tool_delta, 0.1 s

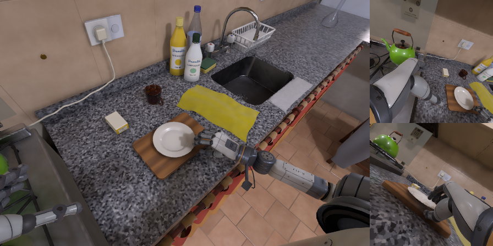R 93 561 354, -69 64 33, -58 -77 27, 32, tips 15 21 125, 21 67 126, 4 68 125, -13 68 121, -27 70 110. L -195 292 96, 37 60 71, 89 -1 -45, 96, tips 15 12 123, 21 -106 124, 4 -106 125, -13 -107 122, -28 -104 102. Camera 612, 6 77 64, 100 -7 0

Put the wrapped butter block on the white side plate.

R500501499500500500495t500505499i500500500m501500500r500501499l500500500
